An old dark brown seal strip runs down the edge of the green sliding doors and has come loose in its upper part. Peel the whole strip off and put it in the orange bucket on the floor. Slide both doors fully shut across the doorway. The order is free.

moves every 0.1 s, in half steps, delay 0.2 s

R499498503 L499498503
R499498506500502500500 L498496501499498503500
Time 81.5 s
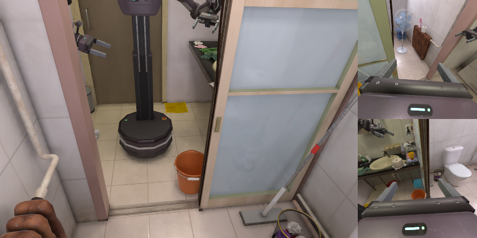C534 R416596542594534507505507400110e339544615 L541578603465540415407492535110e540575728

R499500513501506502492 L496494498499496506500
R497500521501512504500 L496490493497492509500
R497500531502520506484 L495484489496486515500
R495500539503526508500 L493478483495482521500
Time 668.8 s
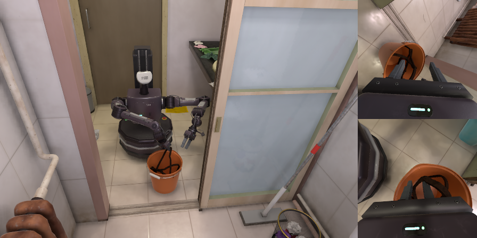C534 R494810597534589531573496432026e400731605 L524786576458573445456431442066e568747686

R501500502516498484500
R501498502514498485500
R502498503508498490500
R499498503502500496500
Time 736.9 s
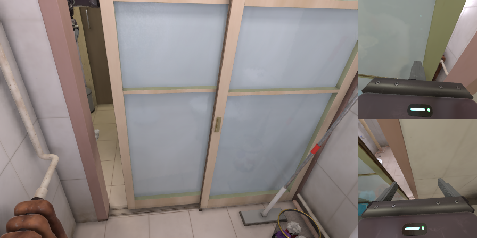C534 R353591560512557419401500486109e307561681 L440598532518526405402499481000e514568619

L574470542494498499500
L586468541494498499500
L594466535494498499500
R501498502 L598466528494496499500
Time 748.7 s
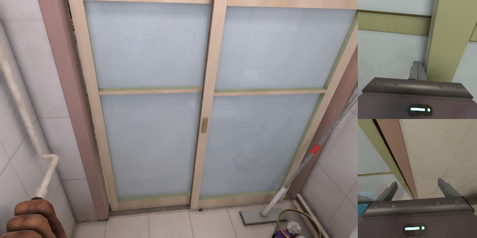C534 R353591560512557419401500486109e307562681 L587552533521501402402500479000e567547678

L588498542500486500500
L598502528500484500500
L603502520500482500500
L602498518500480500500e495486482
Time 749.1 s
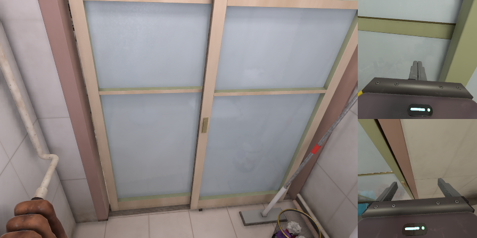C534 R354590560512557418401500486109e307561681 L606551543531500405405500469000e568550683

L597494519499480498500e495486475
L594492518499480498500
R499498506 L590498512500480500500
L579498502500482500500
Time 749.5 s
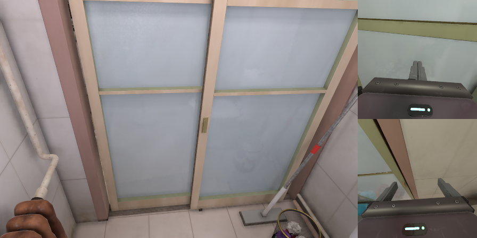C534 R354590560512557418401500486109e307561681 L629551546545500410410500455000e567548678

L563500496500484500500
L541498496500488500500
L523496502
L509494503500496500500
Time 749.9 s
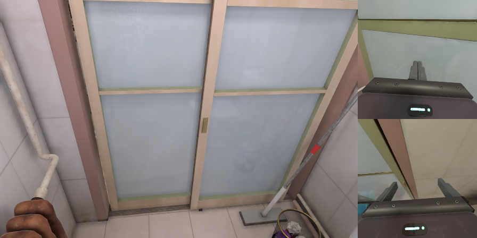C534 R354591560512557419401500486109e307561681 L644552545554500416416500446000e565547668

L501496504
hold
hold
L497498499
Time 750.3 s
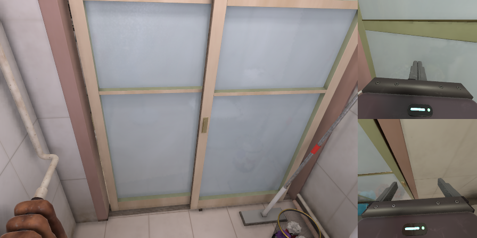C534 R354590560512557418401500486109e307561681 L645551545556500417417500444000e564547667

L498498497
L499498491
L499496488
L499496484
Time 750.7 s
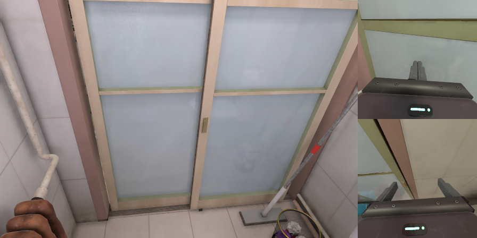C534 R354590560512557419401500486109e307561681 L645552544556500417417500444000e564547665

L500496483
L498498482500502500500
L492498484500504500500
L485498486500506500500
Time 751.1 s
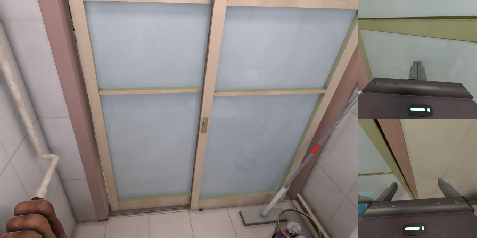C534 R354590560512557419401500486109e307561681 L646552540555500417417500445000e561548658

L479498483500510500500
R499500498 L468498478500514500500
R494502499 L453498474500518500500
L438496469500522500500
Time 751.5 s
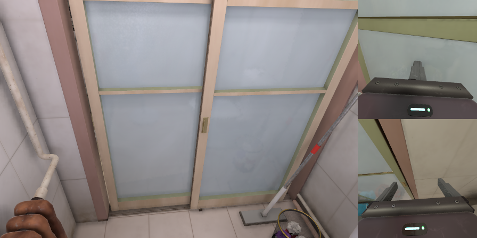C534 R355590561512557418401500486109e307561681 L645552539552500414414500448000e561548657

L432496467500524500500
L428496464499526498500
L425496464499526498500
L428496464502522499500
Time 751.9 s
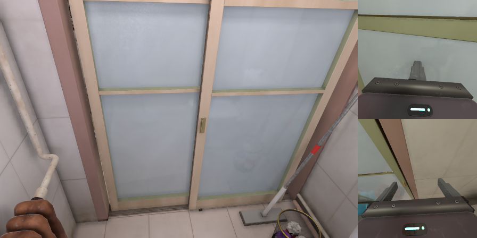C534 R354590561511557418401500486109e307561681 L638552538541500409409500459000e562548661

L432496464500518500500
L438496465500516500500
L440496465500516500500
L446496467499514498500e496492491
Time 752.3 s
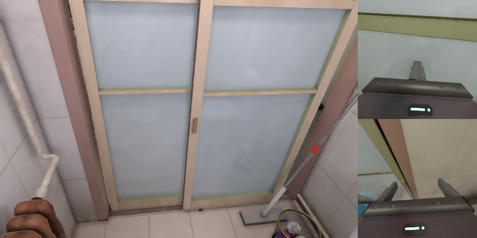C534 R354590561512557418401500486109e307561681 L627552536531500405405500469000e564548665

L449496467500514500500
L454496468
L463496470500508500500
L471496471
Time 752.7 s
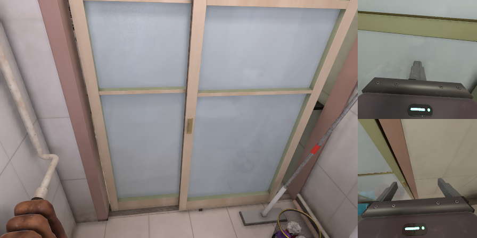C534 R354590561512557418401500486109e307561680 L621552535525500403403500475000e564546667

hold
hold
L477496472
L470496470
L459496468
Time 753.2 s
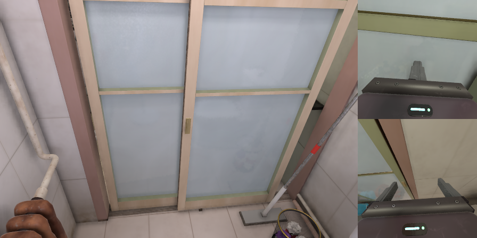C534 R354590561512557418401500486109e307561681 L620552535524500403403500476000e564546667

L446496467499506498500
L433496466
L426496466500508500500
L424496462
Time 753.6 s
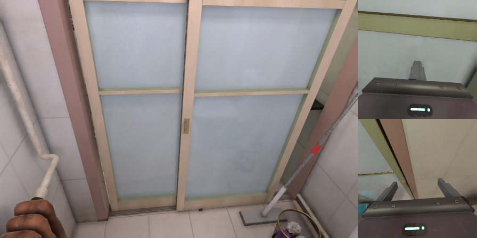C534 R355590561512557418401500486109e307561681 L615552534525500403403500475000e565546669

L427496463500508500500
L435496464
L440496465
L445496465
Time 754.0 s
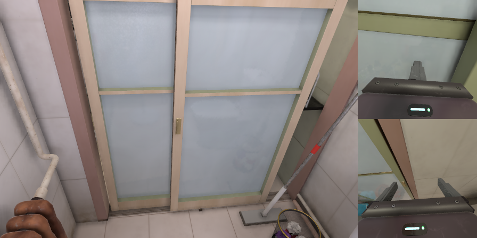C534 R354590561512556418401500486109e307561681 L603552533523500403403500477000e566546672

L445496465
L445496465500506500500
L443496466
L446496467
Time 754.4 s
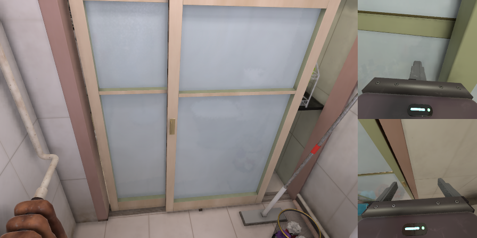C534 R355590561512556418401500486109e307561680 L596552532523500403403500477000e566546672

L453496469
L464496476e495488489
R497504492 L477496487
L489496502
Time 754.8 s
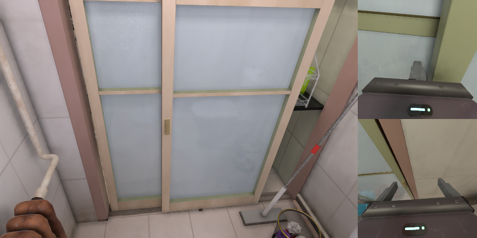C534 R354590561512557418401500486109e307561681 L589552531521500402402500479000e566545673

L502496521
L522496540500498500500
L545494556499494498500
R500494510 L566494554499490498500
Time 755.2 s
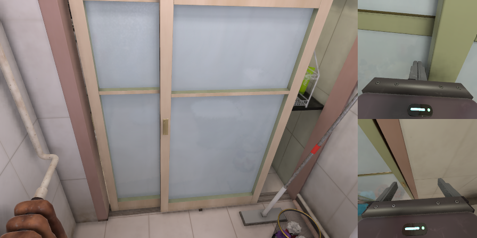C534 R354591559512557419401500486109e307561681 L590552533521501402402500479000e567547678

L581494542498486501500
L593498527500482500500
L597502519500480500500
L595500515500480500500
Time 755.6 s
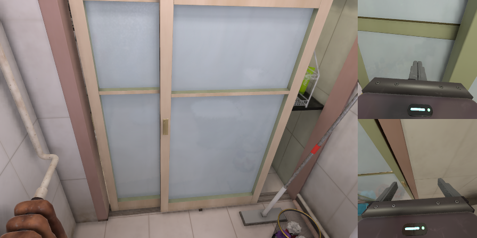C534 R354590561512557418401500486109e307561681 L609551543532500405405500468000e568549683

L593496517500480500500e495490472
L591496516500480500500e493486464
R499498506 L587494511500480500500e491488451
L574498503500482500500e487494446
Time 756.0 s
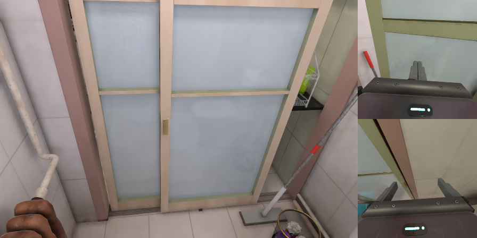C534 R354590560512557419401500486109e307561681 L630552545545500411411500455000e567547677

L558498497500486500500e486496444
L538498496500490500500
L521496498500494500500
L509496503
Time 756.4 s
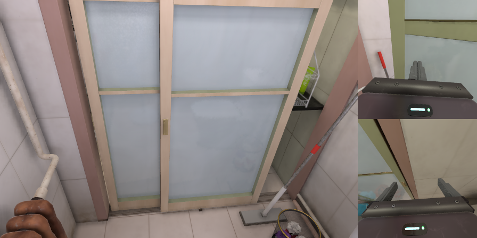C534 R354590560512557419401500486109e307561681 L644552545554500416416500446000e564546667

L502498506500498500500
hold
L497496502
hold
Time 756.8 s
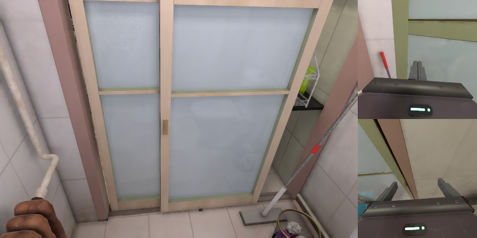C534 R354590560512557418401500486109e307561681 L645552545556500417417500444000e564546666

L497498499
L498498497
L499498491
L498496487
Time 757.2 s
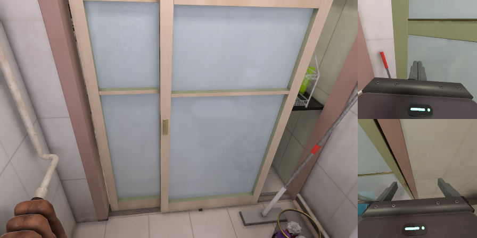C534 R354590560512557419401500486109e307561681 L645552544556501417417500444000e564546665

L499496484
L498498482
L493498483499502498500
L490498485499506498500
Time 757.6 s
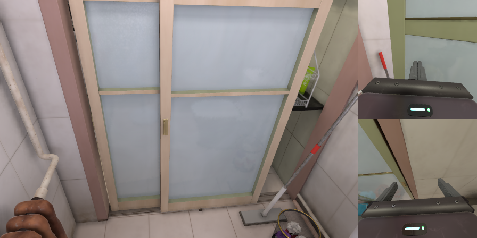C534 R354590560512557419401500486109e307561681 L646552540556501417417500444000e561547659

L482496483500510500500
L470496481500514500500
L456496474500518500500
L442496472500522500500
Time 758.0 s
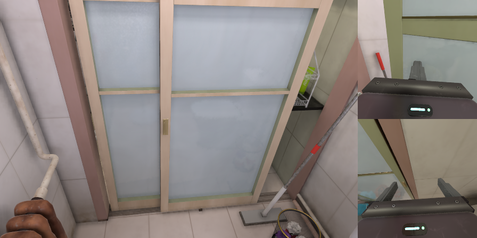C534 R355590560512557418401500486109e307561681 L645552539552500414414500448000e561548658

L430496468500524500500
L426496466500524500500
L422496463500526500500
L424496462500524500500
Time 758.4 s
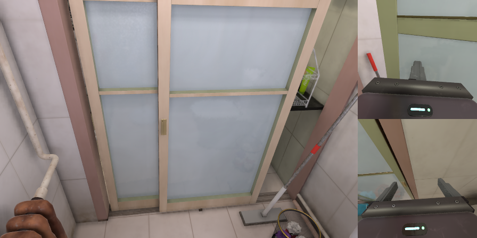C534 R354590561512557418401500486109e307561681 L638552538542500409409500458000e562547661

L428496464500520500500
L434496463500518500500
L437496463500516500500
L439496467500514500500
